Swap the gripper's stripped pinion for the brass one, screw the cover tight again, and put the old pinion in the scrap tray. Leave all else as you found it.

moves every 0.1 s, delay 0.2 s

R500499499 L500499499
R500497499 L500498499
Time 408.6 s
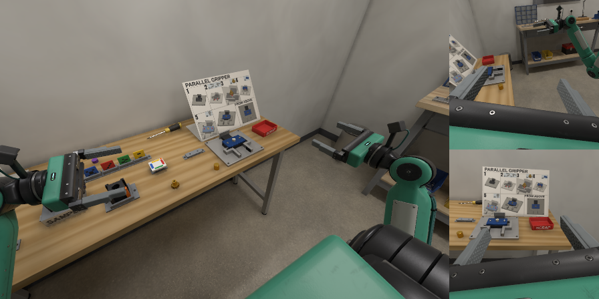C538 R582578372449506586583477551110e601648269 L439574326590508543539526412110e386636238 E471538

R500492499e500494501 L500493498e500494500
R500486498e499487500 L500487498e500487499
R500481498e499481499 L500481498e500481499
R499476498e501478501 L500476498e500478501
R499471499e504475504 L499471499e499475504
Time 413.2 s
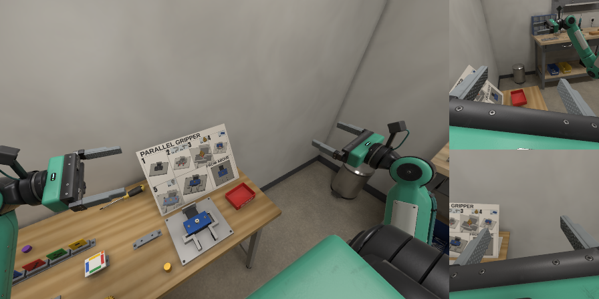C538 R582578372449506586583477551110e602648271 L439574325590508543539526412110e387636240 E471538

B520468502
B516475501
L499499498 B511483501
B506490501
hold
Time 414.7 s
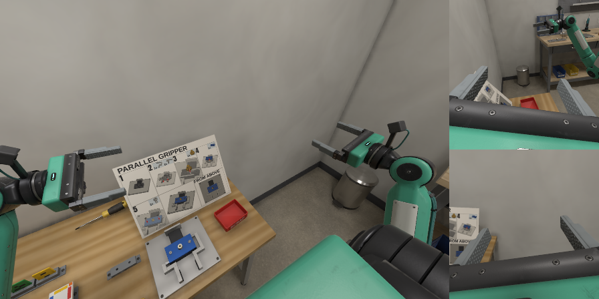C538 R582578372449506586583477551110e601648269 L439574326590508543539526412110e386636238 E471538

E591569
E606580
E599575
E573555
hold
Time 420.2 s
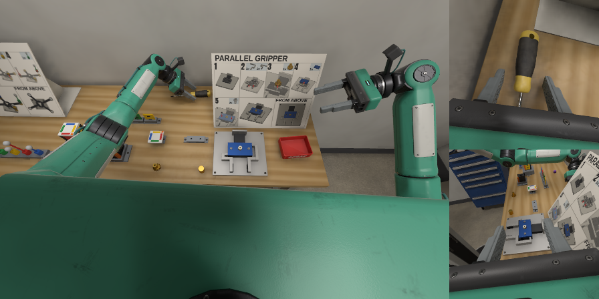C563 R568599341406534499499500600060e627625260 L462667413564577503505500400060e411613320 E504563

L500498499500500500460
L500499499500500500460
L500499499500500500460
L499499499500500500467
hold
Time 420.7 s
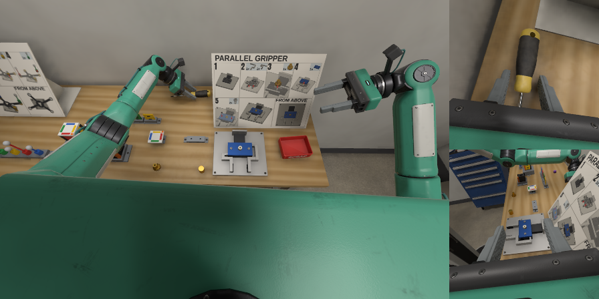C563 R568599341406534499499500600060e627625260 L462668413564577503505500400027e411613320 E504563

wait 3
L497494497
L494489496
L489481492
L487473487500501499500
L487468477500501498500
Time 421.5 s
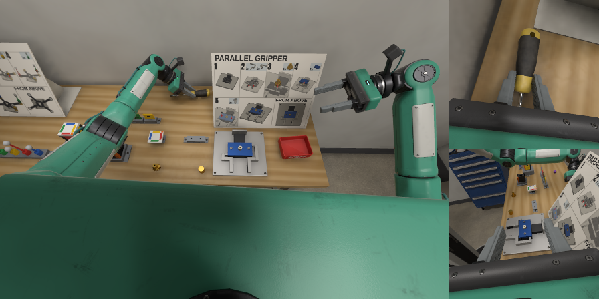C563 R568599341406534499499500600060e627625260 L461665412564577503505500400026e408614318 E504563

L490467466500500497500e466507476
L494468456500500496500e464510470
L498469450499501496500e467510468
L503470448499501495500e471509468
L508471450499501495500
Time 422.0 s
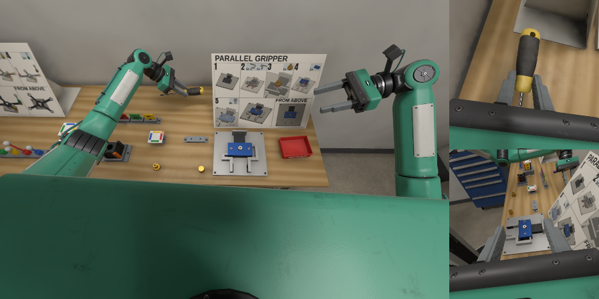C563 R568599341406534499499500600060e627625260 L456649396566575504505501400026e390618304 E504563

L517474454500501495500
L528477459500501495500
L539480464500502495500
R498500499 L547482467499502495500
R493502499 L550483469500501494500
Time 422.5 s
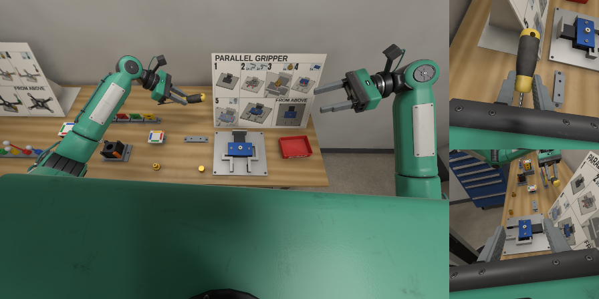C563 R568598341406534499499500600060e627625260 L465636373572569503504500400026e383622292 E504563

R486505499 L551483469500500494500
R477508498 L550483469500501495500
R469512498 L550483468500501495500
R462515498e481515502 L550483468500501495500
R460516498e479516503 L550483469500501495500
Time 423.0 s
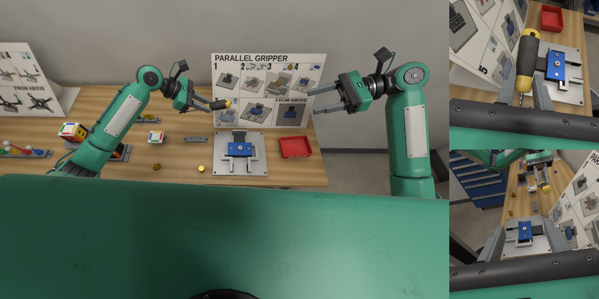C563 R560601341406534499499500600060e623628261 L491627357578563501502500400026e392629292 E504563

R463515498e481513502 L545484472500501495500
R468512498e484510502 L539486475500500495500
R477508498 L528489482
R485505498 L517493488500500498500
R493502499 L507496494
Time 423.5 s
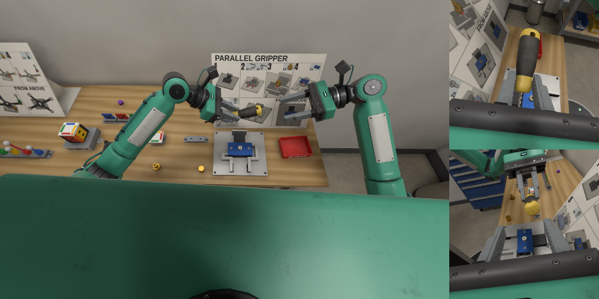C563 R542609341406534499499500600060e614634262 L514620343583556501501500400026e405635293 E504563

L502499497
hold
hold
hold
hold
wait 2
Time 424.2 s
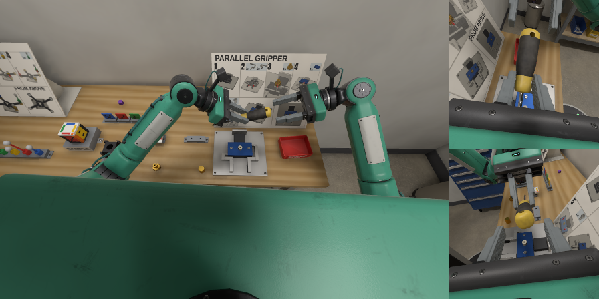C563 R539611341406534499499500600060e614635262 L517619341583555501501500400026e407635293 E504563

L499500500
hold
L499499499
hold
R497500499
R493501500
R486503500
R479505500
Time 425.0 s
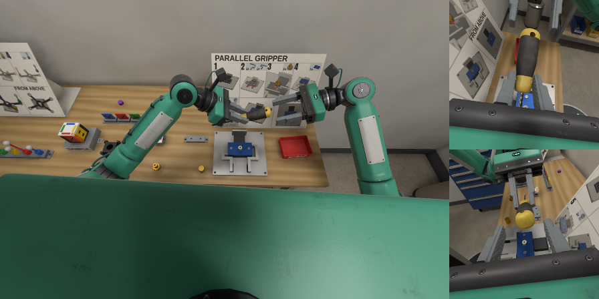C563 R538611341406534499499500600060e613635262 L517619341583555501501500400026e407635293 E504563

R474507499
R472507499
R475508498
R479507498
R485505498
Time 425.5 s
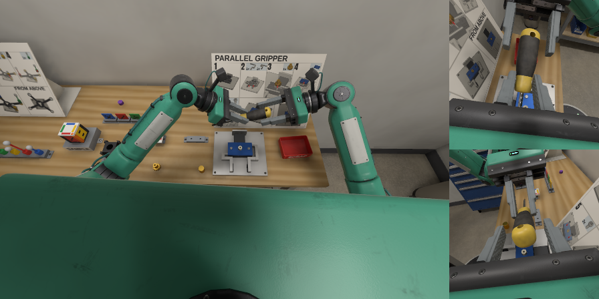C563 R526615341406534499499500600060e607638264 L517619341583555501501500400026e407635293 E504563

R492502499
hold
hold
R500499499500500500460
R499499499500500500460
R499499499500500500460
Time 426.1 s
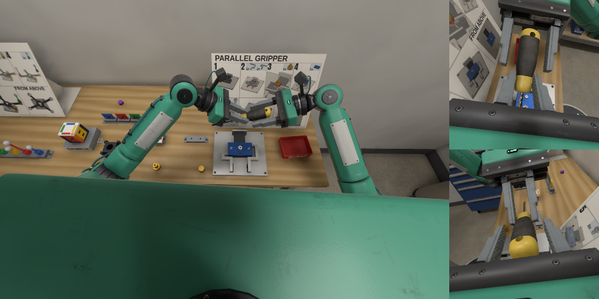C563 R522616341406534499499500600060e605639264 L517619341583555501501500400026e407635293 E504563

R500499499500500500467
hold
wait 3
L499499499500500500530
hold
hold
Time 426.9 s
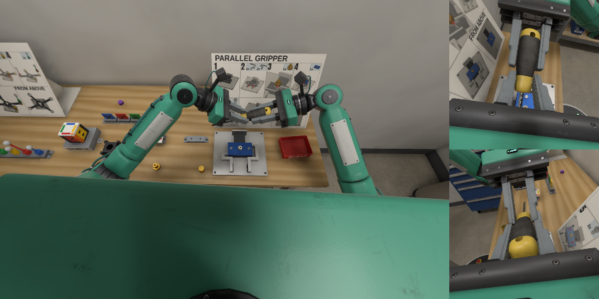C563 R522616341406534499499501600033e605639264 L517619341583555501501500400026e407635293 E504563

hold
hold
hold
L498497499
L495492499
L489484499
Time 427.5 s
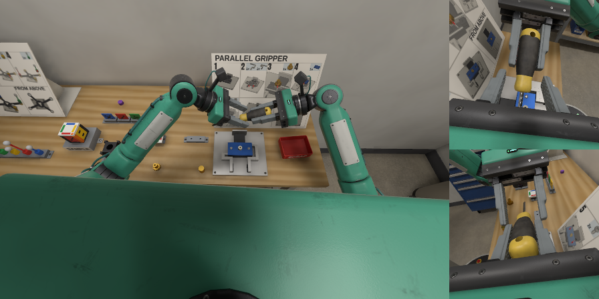C563 R522617341406534499499501600033e605639264 L517619341583555501501500400056e407635293 E504563

R499498498501500499500 L481475498
R499498498501500496500 L471472498501501499518
R499498498502499491500 L461475498
R499498497503498484500 L452483498500500498500
R500498496504498478500e510482529 L444493498500500498500
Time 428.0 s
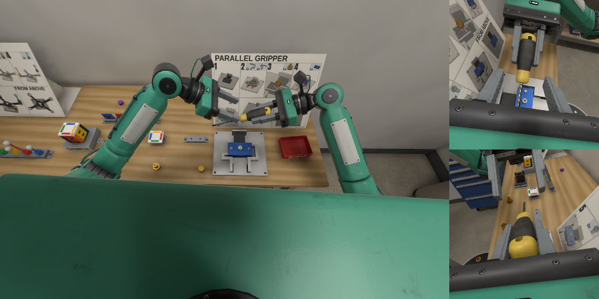C563 R522616341408540499498499600033e606637266 L505608341584555501501500400074e398631295 E504563

R500497496505498475500 L445505497500501497500
R501497496505497474500 L454518495500501497500
R502497496505495472500 L466533493500500496500e479506455
R502497495505494471500 L478546492500500496500e490512453
R500496493505493470500e502458549 L486553491500501496500
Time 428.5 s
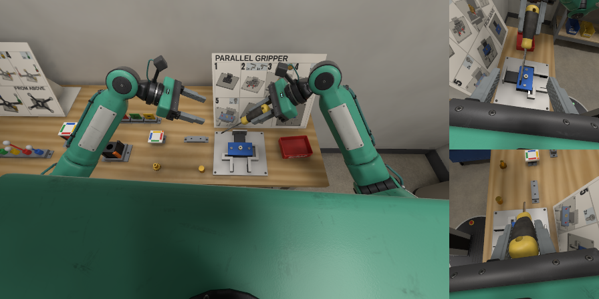C563 R522615340435576499491494599033e611626284 L480613339586550501500501400074e380629277 E504563

R500497492505491470500e506443553 L489553491500501496500
R501498493504491471500e502439551 L492544492500500497500
R501498493503491473500e493444545 L495531494500500498500
R500500494502492478500e490453535 L497516496500500499500
R500504495501493485500e492465523 L499506498
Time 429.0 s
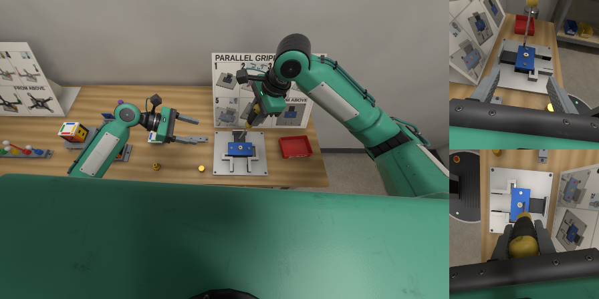C563 R522615336484599500473496596033e611599310 L475637336590544499499500400074e379634258 E504563

R501506497500495492500e497478512
R501505498500497497500e501487505 L501499499
R501503498e503491502
Re502497500
hold
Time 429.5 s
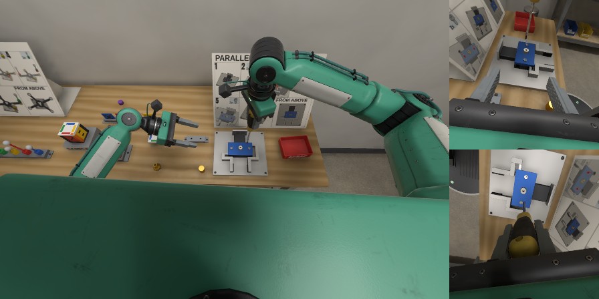C563 R522618335500600500465500594033e610587316 L474639335590544499499500400074e379634257 E504563

R500499499
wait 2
R501499499 L501499499
L502499499
R502499499
hold
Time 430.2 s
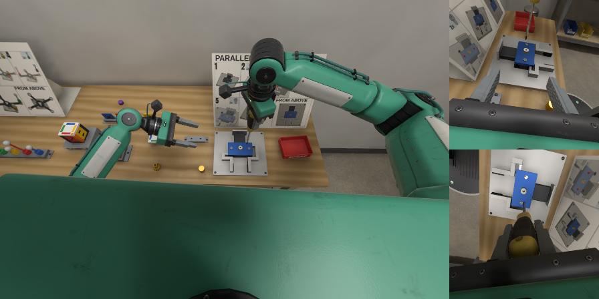C563 R522618335499600500465500594033e610588316 L474639335590544499499500400074e379634257 E504563

hold
hold
R504504496500506500500e507495498
R508509493500512501500e513492495
R508511493501514501500e512496494
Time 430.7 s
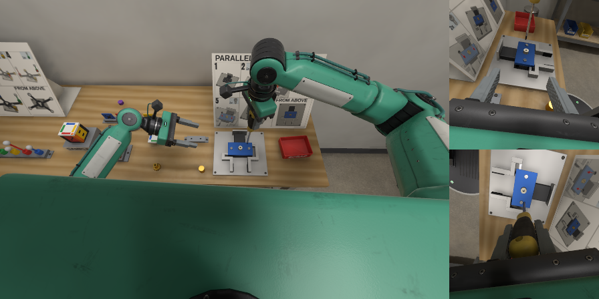C563 R523619335499600500468500595033e611587316 L475639335590544499499500400074e379634257 E504563

R506511495501513500500
R503510497500508500500
R501509499500499500500
R500505499500476500500
R500502499500454500500
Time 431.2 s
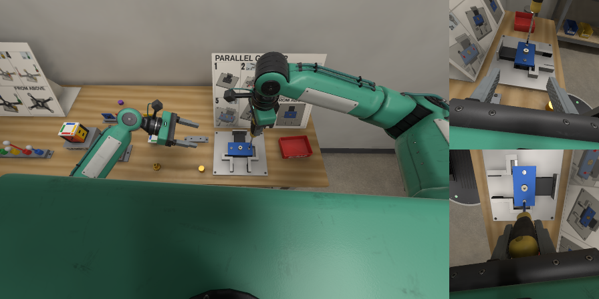C563 R525624333499600501483499599033e615587313 L475639335590544499499500400074e379634257 E504563

R500502499500442500500
R500502499499440500500e503487503
R500502499499439500500
R500502499499439500500
R500502499500439500500
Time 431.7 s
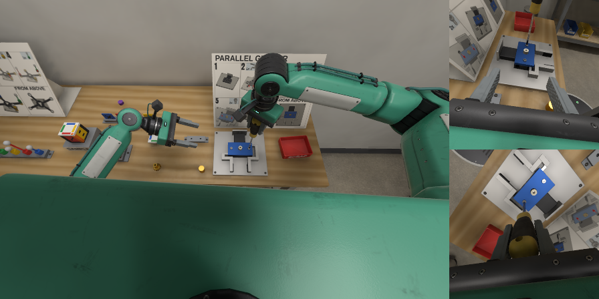C563 R525624334499600501409499542033e616582315 L475639335590544499499500400074e379634257 E504563

R500501499500439500500
R500501498500440500500
R500501498499440499500e500488504
R500501498499439499500
R500501498499439499500
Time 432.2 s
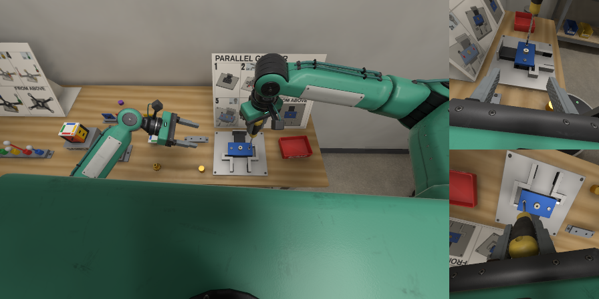C563 R524625334499600501421499439033e616576316 L475639335590544499499500400074e379634257 E504563

R500501498500440499500
R500501498500440499500
R501501498500440499500
R501501498499439499500e500488503
R501501498500439499500
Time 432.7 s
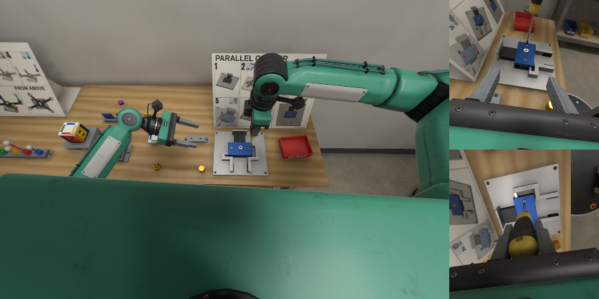C563 R524624334499600501518501402033e616572317 L475639335590544499499500400074e379634257 E504563

R501501498500439499500
R501501498500439499500
R501501498500439499500
R501501498500440499500
R502501498500440500500
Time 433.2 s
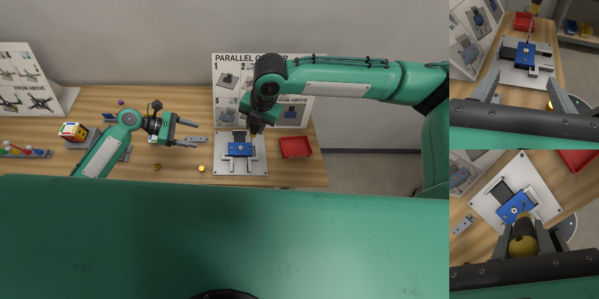C563 R524624333499600501596501471033e617567318 L475639335590544499499500400074e379634257 E504563

R502501498500440500500e499491501
R501501498500439500500
R501501499500439499500
R501500499500443499500
R501497499500464500500
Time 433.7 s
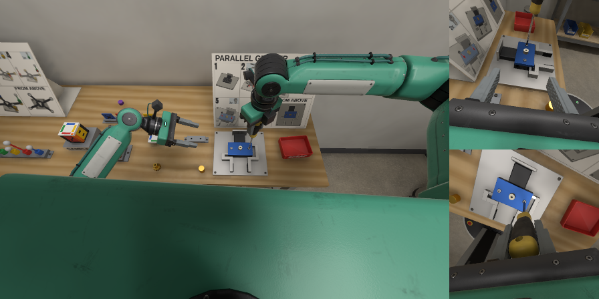C563 R524624333499600501570500572033e617563318 L475639335590544499499500400074e379634257 E504563

R501494498500490500500
R500493498500522500500
R500496499500547500500e500502500
R500499499500559500500e499505500
R500499499500561500500
